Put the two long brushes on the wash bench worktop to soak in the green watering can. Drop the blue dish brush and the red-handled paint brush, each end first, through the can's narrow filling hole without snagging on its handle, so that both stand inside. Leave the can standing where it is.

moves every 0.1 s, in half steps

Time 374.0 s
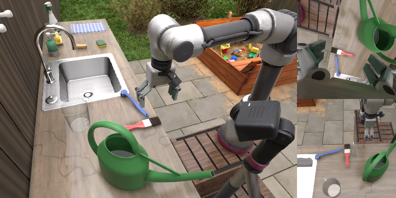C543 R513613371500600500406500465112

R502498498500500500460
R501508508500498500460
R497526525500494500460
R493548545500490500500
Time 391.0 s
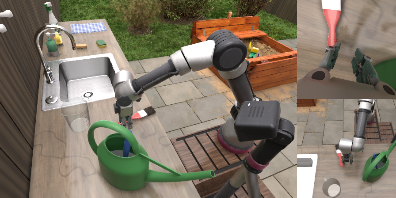C543 R481676395500600500535500406045

hold
hold
R500498514500496500510
R493498529500492500500
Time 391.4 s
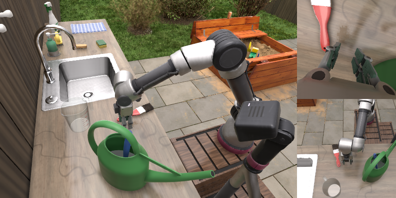C543 R481676396500600500536500407045

R489498540500488500500
R487496542500486500500
R485498546500484500500
R485502546502484500500
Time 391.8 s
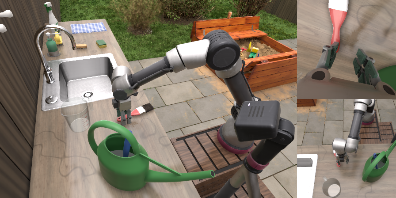C543 R478677405500600500544499410055

R487508544502484500500
R490516537500486502500
R493528527500492502500
R497536512
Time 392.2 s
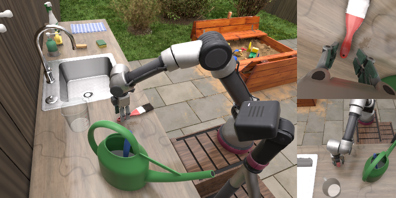C543 R475681413500600500552500415055

R500536504502498500500
R502528500
R502512500
hold
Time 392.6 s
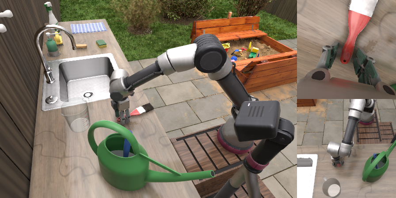C543 R475687413501600500553500415055

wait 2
R502496498500500500460
R502496498500500500460
R502496498500500500460
hold
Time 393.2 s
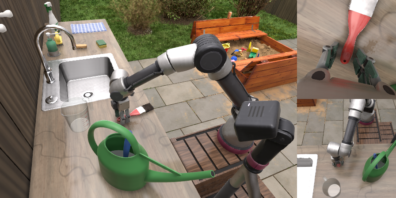C543 R475687413501600500553500415053

hold
R504498500500500500460
R504498500500500500490
R504498500500500500490
R502498500500500500490
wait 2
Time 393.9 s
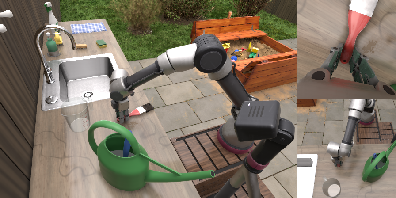C543 R475687413501600500553500415029

hold
hold
R502474498
R504448498498500502500
R503418494493500507500
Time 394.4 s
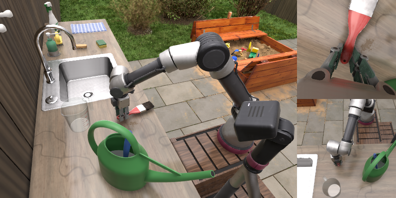C543 R475681413499600499553500415029

R505400487487498510500
R504390479480496515500
R503390475474494519500
R503394475469494524500
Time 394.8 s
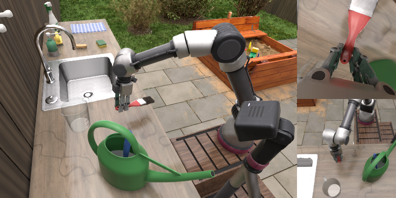C543 R475659409488598484556494417029

R503398475469494524500
R503402473469494524500
R503406473469494524500
R503408473467494526500
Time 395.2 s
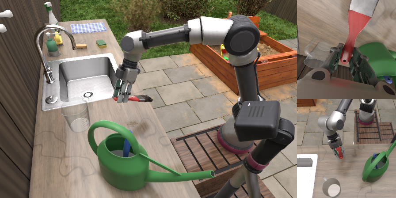C543 R475641404473589463561486422029

R503412475467494526500
R503416475469494524500
R503422473469492524500
R503428473469494526500
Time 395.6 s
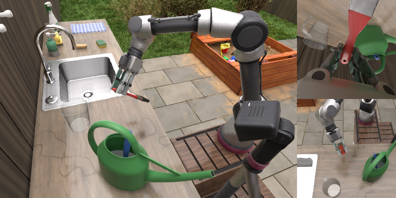C543 R475625399461573444567481428029

R503430473469494526500
R505434473469494526500
R503438475469494526500
R503442475469494528500
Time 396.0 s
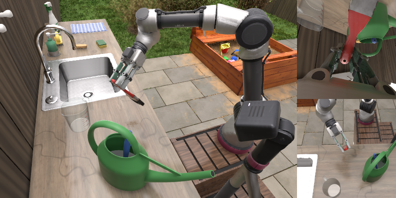C543 R476612394451551429573479435029

R503446475469494528500
R503448473469494528500
R503452473469494526500
R505454473469494526500
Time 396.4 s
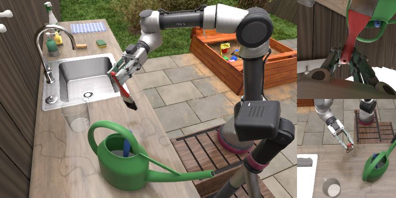C543 R476602389447525419579480442029

R505456475469496526500
R507458475471496528500
R507460473471494528500
R509464473471494528500
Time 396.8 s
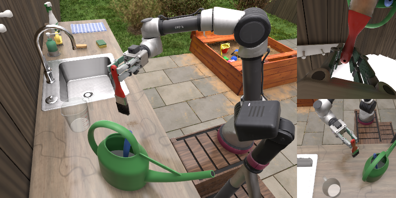C543 R477594384447498415584485448029

R511466474469494526500
R517470474469494526500
R521476471469494526500
R526486469471492526500
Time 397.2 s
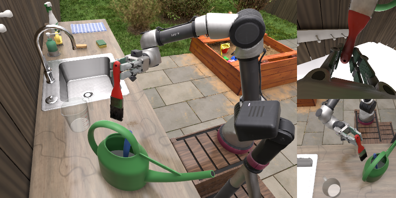C543 R480589378453471417588490454029

R531494470473492523500
R531502474478492519500
R528506482485494512500
R517502490493496507500
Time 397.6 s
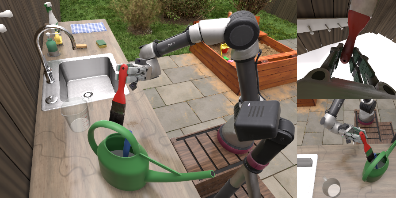C543 R485589374461455420591494459029

hold
R503498496
R504498498
hold
hold
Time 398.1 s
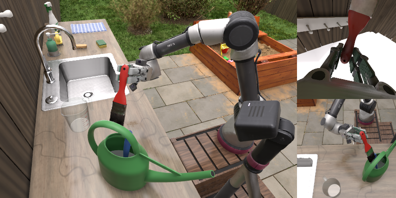C543 R485589374461454420591494459029

R504508485500498500500
R505522471500496500500
R503534461500494500500
R503540459502494500500
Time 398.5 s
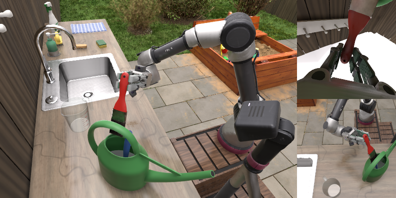C543 R485595368464454419592494462029

R503544457504494500500
R501548458504494500500
R499550460504494502500
R497550462504494503500
